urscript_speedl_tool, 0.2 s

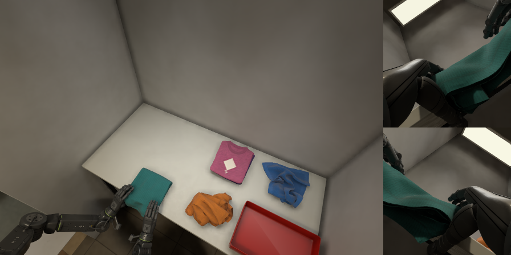R -208 1066 327, 24 26 93, 7 -96 25, 81, tips 13 -10 102, 18 91 102, 3 92 104, -10 89 102, -23 86 87. L -332 1075 404, 65 27 71, -18 96 -19, 81, tips 12 13 102, 17 -89 104, 3 -91 104, -10 -91 102, -24 -88 86. Base. Camera 1069, -1 78 62, 100 1 0

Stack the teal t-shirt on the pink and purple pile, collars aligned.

speedl(in_tool([0.004, 0.007, -0.020, 0.00, 0.00, 0.00]), a=5) # right
rq_move(1) # right
set_thumb([0.000, -0.031, 0.000]) # right
set_index([0.000, 0.008, 0.000]) # right
set_middle([0.000, -0.013, 0.002]) # right
set_ring([0.000, -0.016, -0.001]) # right
set_little([0.003, -0.012, 0.004]) # right
speedl(in_tool([0.006, -0.003, -0.030, 0.00, 0.00, 0.00]), a=5) # left
rq_move(2) # left
set_thumb([0.004, -0.026, 0.004]) # left
set_index([-0.001, 0.022, 0.006]) # left
set_middle([0.000, 0.002, -0.003]) # left
set_ring([0.000, 0.025, 0.003]) # left
set_little([-0.001, 0.017, 0.006]) # left
set_base([0.000, 0.000, 0.00])
